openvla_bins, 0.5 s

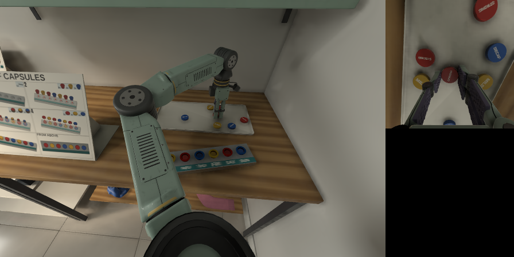R 119 -81 680, 0 71 70, 14 69 -71, 36. Base. Head 6 45. Camera 1247, 0 -71 -70

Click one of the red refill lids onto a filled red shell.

128 121 120 128 128 128 3 128 128 128 128 128
